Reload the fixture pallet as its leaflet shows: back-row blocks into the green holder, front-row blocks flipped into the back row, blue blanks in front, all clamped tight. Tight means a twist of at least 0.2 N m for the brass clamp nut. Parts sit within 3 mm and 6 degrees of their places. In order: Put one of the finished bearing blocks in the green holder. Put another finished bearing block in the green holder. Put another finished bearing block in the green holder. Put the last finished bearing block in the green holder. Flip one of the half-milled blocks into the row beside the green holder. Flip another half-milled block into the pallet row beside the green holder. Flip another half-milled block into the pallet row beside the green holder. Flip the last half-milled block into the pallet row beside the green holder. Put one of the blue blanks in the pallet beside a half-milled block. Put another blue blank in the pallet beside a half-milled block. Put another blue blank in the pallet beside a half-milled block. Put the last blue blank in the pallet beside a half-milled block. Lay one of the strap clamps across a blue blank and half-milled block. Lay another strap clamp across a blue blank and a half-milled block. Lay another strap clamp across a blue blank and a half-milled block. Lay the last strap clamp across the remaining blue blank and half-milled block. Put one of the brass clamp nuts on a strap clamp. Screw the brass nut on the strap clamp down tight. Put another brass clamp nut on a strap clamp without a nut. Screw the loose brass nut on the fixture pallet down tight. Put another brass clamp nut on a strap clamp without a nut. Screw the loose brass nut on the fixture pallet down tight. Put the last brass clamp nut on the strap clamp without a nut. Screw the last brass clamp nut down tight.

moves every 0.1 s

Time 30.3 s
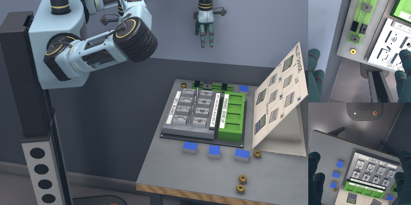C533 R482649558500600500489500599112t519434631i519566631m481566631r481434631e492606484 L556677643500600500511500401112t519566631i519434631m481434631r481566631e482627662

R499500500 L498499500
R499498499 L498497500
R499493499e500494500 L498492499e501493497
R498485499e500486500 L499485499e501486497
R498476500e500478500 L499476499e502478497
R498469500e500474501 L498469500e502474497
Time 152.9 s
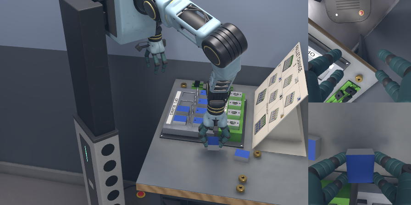C533 R555725529500600500400500506033t518476630i519526631m481526631r481476631e550611483 L503705631501600500454500589052t519534631i519466631m481466631r481534631e434662663

R485454556500468500500t500520493i500468486m500467485r500532486
R482461566500461500500r500531486 L499500501
R481468572500457500500t500519493i500469487m500468486e516534521
R480475577500455500500r500530487
R480480578500454500500
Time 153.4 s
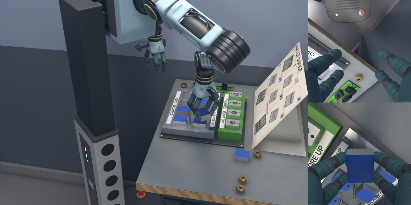C533 R547711557500600500412500452034t518476630i519526631m481526631r481476631e554618488 L503705632501600500454500589052t519534631i519466631m481466631r481534631e434662663

R479486579500453500500
R479492580500453499500
R479499580500453499500
R479506577500455500500
R482516564501463500500
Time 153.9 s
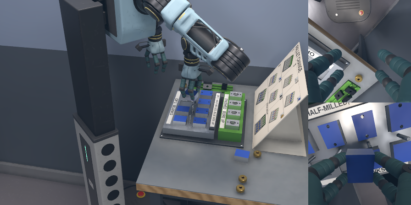C533 R537711588500600499459499409034t518476630i519526631m481526631r481476631e561640515 L503705632501600500454500589052t519534631i519466631m481466631r481534631e434662663

R485524548501472500500
R491527528
R495527512501492500500
R498524503
R499520499
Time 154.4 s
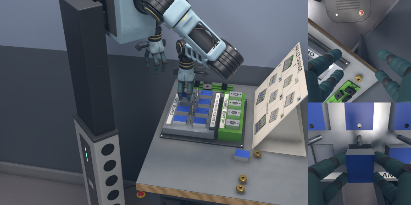C533 R534721598500600499478499402034t518476630i519526631m481526631r481476631e560647529 L503705632501600500454501589052t519534631i519466631m481466631r481534631e434662663

R499512499
R499506499
hold
hold
hold
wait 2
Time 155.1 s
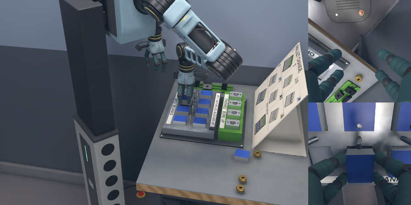C533 R534724598500600500478500402034t518476630i519526631m481526631r481476631e559648529 L503705632501600500454501589052t519534631i519466631m481466631r481534631e434662663

Rt500518494
R500499499
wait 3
R500501500
R500503501500501502500
R500507501
R500509501
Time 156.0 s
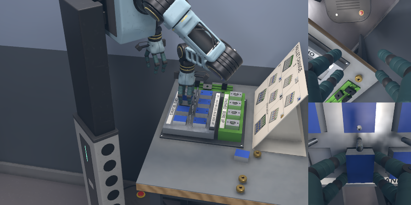C533 R535725598499600499477499403034t518476630i519526631m481526631r481476631e559648529 L503705632501600500454501589052t519534631i519466631m481466631r481534631e434662663

R499507500
hold
hold
hold
Rt500509498i500483495m500483495r500516495 L503500512500498500500
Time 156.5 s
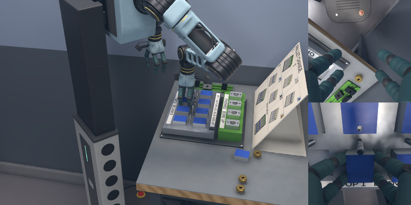C533 R535727598498600500477499403034t518476630i519526631m481526631r481476631e559648529 L503705632501600500454501589052t519534631i519466631m481466631r481534631e434662663

Rt500501500i500501500m500499500r500499500 L507500525500497500500
R499499500t500498500i500502500m500502500r500498500 L509499537500495500500e499495511
R500498500t500496500i500504500m500504500r500497500 L506499541500493500500
R500491500t500493500i500507500m500507500r500492500 L490499535501491500500
R500482498t500493500i500507500m500507500 L473500525501491500500
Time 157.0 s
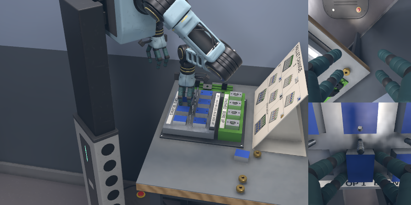C533 R535726598498600500477499403043t518471630i519530631m481530631r481471631e559648529 L504705645500600499447501585052t519534631i519466631m481466631r481534631e432660668

R501473494500506500500i500504500m500504500 L464500517501492500500
R504469488500513500500 L463500512
R511471475499528500500 L474499507
R519476463499542500500 L486499503
R525482452499555499500t500500501
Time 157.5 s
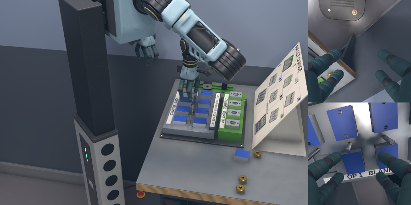C533 R538715592498600500453499412052t518466630i519534631m481534631r481466631e561643520 L492705650501600500442501581052t519534631i519466631m481466631r481534631e419653671

R529487446499562499500
R530492442498567499500
R530495440498569500500
R530498440499569499500 L499500500500499500500
R530500440499569499500
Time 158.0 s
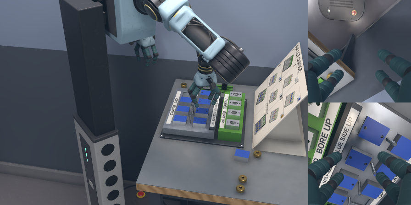C533 R551711569499600500401499485052t518466631i519534631m481534631r481466631e557631498 L492705649500600500441500581052t519534631i519466631m481466631r481534631e419652671

R531502440499569499500
R531504440499569499500
R531506440499569499500
R531508440499569499500
R531511440500570499500
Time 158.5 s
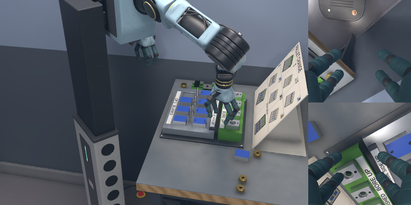C533 R565714546499600500432500574052t518466631i519534631m481534631r481466631e552614485 L492705649500600500441500581052t519534631i519466631m481466631r481534631e419653671

R531515441500570499500
R530522442500568499500
R528527445500564499500
R522531456500550499500
R514530470500534499500
